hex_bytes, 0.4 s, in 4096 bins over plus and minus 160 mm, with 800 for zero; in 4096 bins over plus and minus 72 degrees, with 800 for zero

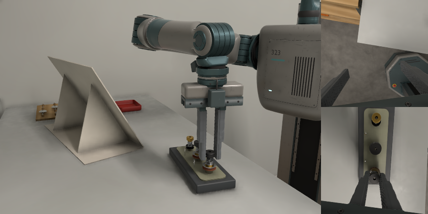R 111 285 636, 0 100 0, 99 0 13, 24. L 403 164 467, 0 100 0, -62 0 79, 128. Base. Camera 361, 0 26 97, 100 1 0

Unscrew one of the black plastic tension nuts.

80B80C7FA8077FFD28B13800800800800800800000800800800
